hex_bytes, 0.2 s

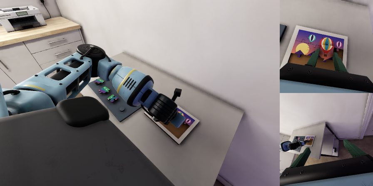R 444 145 -164, 10 63 77, 85 34 -39, 110. L 163 460 301, 45 82 37, 64 -1 -77, 44. Base. Head 44 45. Camera 502, 0 71 71, 100 0 0

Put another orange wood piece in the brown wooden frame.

8008008008008008000007F37FC81B800800800AF6800800800800800
